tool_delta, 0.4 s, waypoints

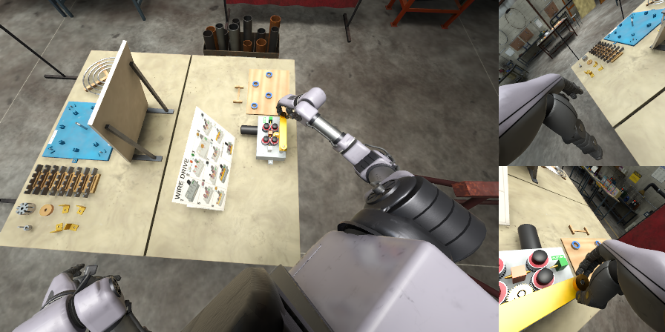R 170 723 516, -1 100 -1, -60 0 80, 26, tips 5 24 123, 22 62 124, 5 67 125, -12 43 55, -28 40 51. L -441 554 -147, 0 100 0, 99 0 -17, 96, tips 15 12 123, 26 -105 124, 5 -106 125, -16 -106 122, -40 -102 103. Base. Camera 842, 0 95 31, 100 0 0

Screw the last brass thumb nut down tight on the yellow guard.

R498499500500500501514t507494501i501512501m500507500r500499505l500499504 L501500500500500500500 B500500500
